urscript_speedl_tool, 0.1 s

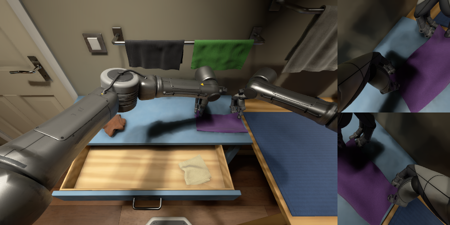R 360 561 501, 7 92 -39, -16 40 90, 19, tips 16 33 134, 24 68 135, 7 69 135, -11 69 131. L 170 560 511, -10 92 -39, -22 -40 -89, 18, tips 16 -33 134, 25 -68 135, 7 -68 135, -11 -68 131. Base. Head 0 47. Camera 1412, 0 73 68, 100 0 0

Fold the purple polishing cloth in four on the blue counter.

speedl(in_tool([0.003, 0.013, -0.014, -0.13, 0.07, -0.03]), a=5) # right
rq_move(197) # right
set_thumb([0.000, 0.000, 0.000]) # right
set_index([0.000, 0.000, 0.000]) # right
set_middle([0.000, 0.000, 0.000]) # right
set_ring([0.000, 0.000, 0.000]) # right
speedl(in_tool([0.003, -0.010, -0.012, 0.11, 0.00, 0.01]), a=5) # left
rq_move(200) # left
set_thumb([0.000, 0.000, 0.000]) # left
set_index([0.000, 0.000, 0.000]) # left
set_middle([0.000, 0.000, 0.000]) # left
set_ring([0.000, 0.000, 0.000]) # left
set_base([0.000, 0.000, 0.00])
set_head([0.00, 0.00])
